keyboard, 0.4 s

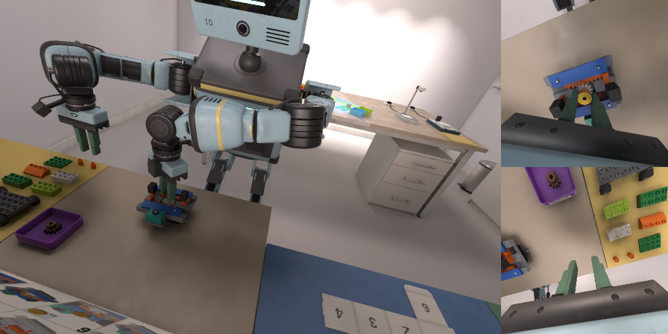R -396 373 583, 0 100 0, -97 0 26, 27. L -158 433 507, 0 100 0, 74 0 -67, 23. Base. Camera 514, 9 52 85, 99 -17 0

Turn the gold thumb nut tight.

L> s1 e48 x23
